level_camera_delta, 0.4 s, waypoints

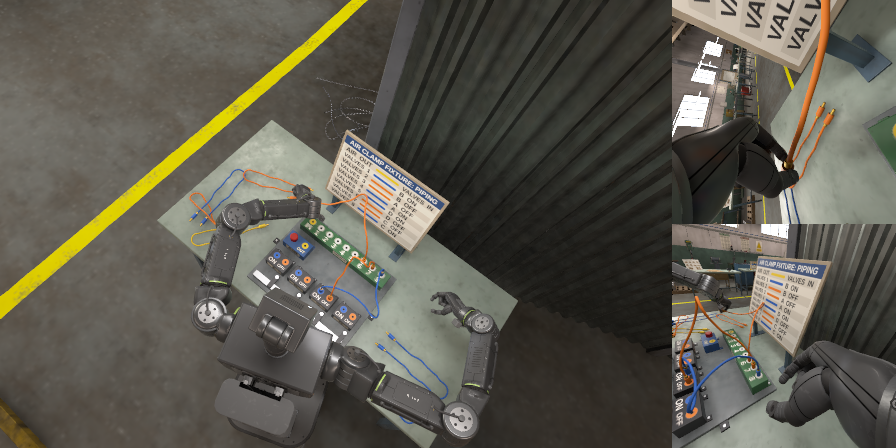R 461 1372 352, -57 82 3, 6 0 100, 14, tips 12 21 104, 13 58 105, 6 36 63, -9 34 55, -18 33 50. L -10 1515 803, -52 85 13, -24 0 -97, 2, tips 13 -29 104, 13 -48 105, 5 -38 53, -9 -35 48, -18 -34 43. Base. Camera 1652, 9 90 42, 100 -10 0

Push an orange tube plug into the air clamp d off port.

R500500500500500500499t500500500i500500500m500500500r500500499l500500499 L500574500500500500498t504476489i505525487m500500500r500500500l500500500 B500500500
